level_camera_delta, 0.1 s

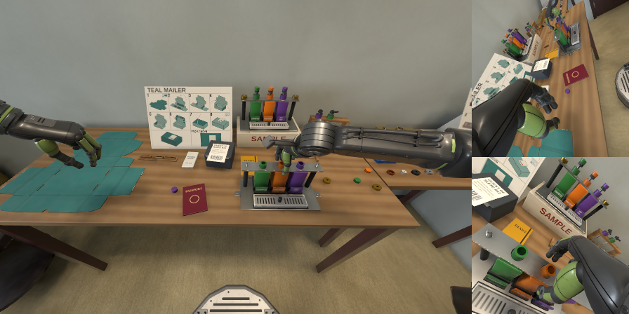R 164 399 389, -1 100 2, 1 -2 100, 54, tips 15 12 124, 24 81 125, 7 81 126, -10 40 62, -22 39 56. L -398 294 294, 0 100 0, -88 1 -47, 14, tips 15 -32 124, 23 -61 126, 7 -61 125, -10 -40 66, -21 -39 59. Base. Head 0 43. Camera 531, 0 68 73, 100 0 0

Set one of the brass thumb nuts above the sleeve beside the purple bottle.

R500500500500500500501t500499500i500501500m500500500r500500502l500501502 L500500500500500500500t500500500i500499500m500499499r500500500l500500500 B500500500 E500500
